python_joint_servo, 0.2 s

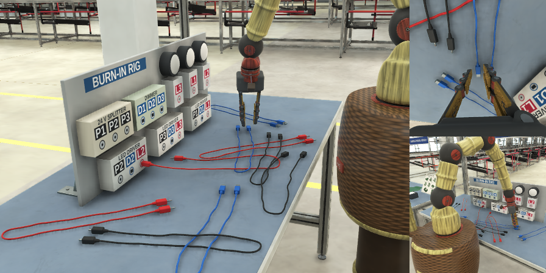R joints 41 20 44 92 -31 19 79, 417 -392 48, 0 -22 -98, 100 -1 0, 30. Torso joints 274. Camera 572 1162 558, 1 -94 -35, -100 1 -4
arm.servo_j([0.709, 0.341, 0.769, 1.597, -0.543, 0.330, 1.377])
arm.gripper.move(0.030)
torso.move(0.274)

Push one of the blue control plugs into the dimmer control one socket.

arm.servo_j([0.703, 0.357, 0.806, 1.570, -0.584, 0.307, 1.427])
